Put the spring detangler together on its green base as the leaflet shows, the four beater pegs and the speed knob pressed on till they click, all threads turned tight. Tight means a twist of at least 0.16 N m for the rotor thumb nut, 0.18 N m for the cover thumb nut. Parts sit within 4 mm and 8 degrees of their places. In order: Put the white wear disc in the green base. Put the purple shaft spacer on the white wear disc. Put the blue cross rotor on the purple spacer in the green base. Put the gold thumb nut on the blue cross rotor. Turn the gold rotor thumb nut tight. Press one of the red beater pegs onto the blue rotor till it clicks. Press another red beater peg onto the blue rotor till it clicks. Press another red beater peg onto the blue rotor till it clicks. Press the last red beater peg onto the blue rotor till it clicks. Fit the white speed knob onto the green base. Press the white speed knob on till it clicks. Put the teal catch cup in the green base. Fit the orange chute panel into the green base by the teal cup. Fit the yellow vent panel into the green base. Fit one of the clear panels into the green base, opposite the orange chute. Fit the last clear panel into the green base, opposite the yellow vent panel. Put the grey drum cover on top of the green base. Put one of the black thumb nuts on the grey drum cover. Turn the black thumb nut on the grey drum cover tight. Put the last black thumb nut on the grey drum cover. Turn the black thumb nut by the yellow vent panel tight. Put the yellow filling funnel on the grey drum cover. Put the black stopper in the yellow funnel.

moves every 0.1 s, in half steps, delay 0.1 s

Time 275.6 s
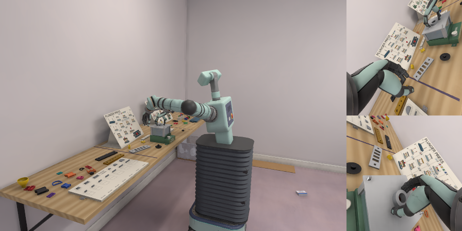C513 R471628755499600501401499483050t513508605i520570606m505571606e544610809 L452603659500600500562500422023t512478605i520443605m506443605e521559592

R507448508500498500500
R517444520500496500500
R528460534500494500500t500506500i500497500m500494500
R538488550500492500500
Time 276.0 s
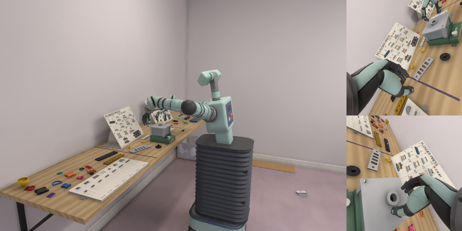C513 R473618758498600501402499481050t513508605i520571606m505571606e544604811 L451603659500600500562501422023t512478605i520443605m506443605e521559592

R547514563498488499500e554524545
R555528574499486497500i500495500m500497500e570536548
R559534579501486498500t500503499i500498499m500497499e582534547
R563536580500486500500t500501500i500498500m500499500e590530544
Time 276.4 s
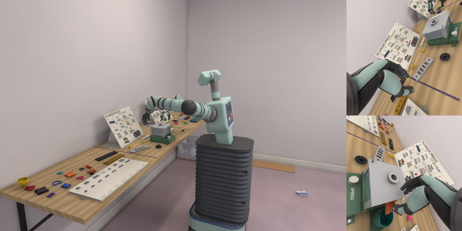C513 R484622772499600501404499472039t513514605i520566606m505565606e555608821 L452603659500600500562501422023t512478605i520443605m506443605e521560592

R565536581498484499500i500499500e592528539
R562538582499484497500e591524532
R560538581501484498500e590518525
R562536582501486498500e590514520
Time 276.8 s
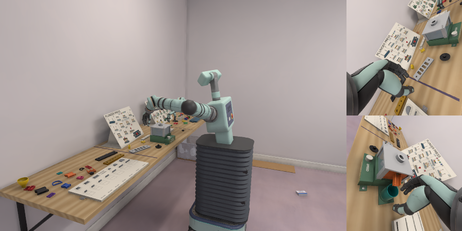C513 R497630790499600500408499461037t513515605i520565606m505564606e576614830 L452603659500600500562501422023t512478605i520443605m506443605e521560592

R562536582499486497500e587510514
R560536581499484497500e579508508
R560536581501484498500e574506503
R560538581501486498500e567506500
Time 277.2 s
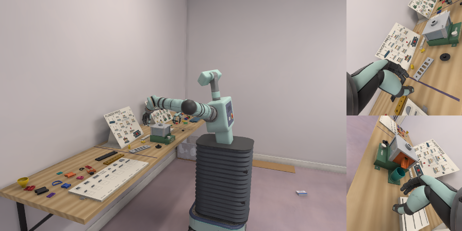C513 R510639808500600499413499450037t513515605i520564606m505564606e596616833 L452603659500600500562501422023t512478605i520443605m506443605e521559592

R557534575501488498500e555506496
R550530565501488498500
R539524551501490498500
R529516537501494498500
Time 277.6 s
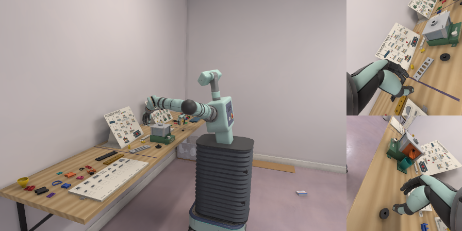C513 R521646823500600499418500442037t513515605i520564606m505564606e609618833 L452603659500600500562501422023t512478605i520443605m506443605e521559592

R516508521501496498500
R507502508
R504498502500500500500
hold
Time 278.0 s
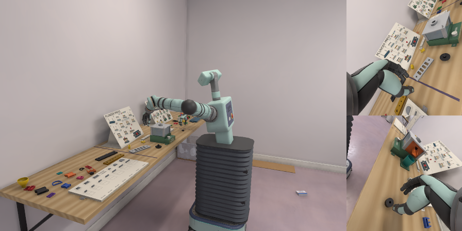C513 R524648827501600500420500440037t513515605i520564606m505564606e612617833 L452603659500600500562500422023t512478605i520443605m506443605e521559592

hold
hold
R501498498
R500498496
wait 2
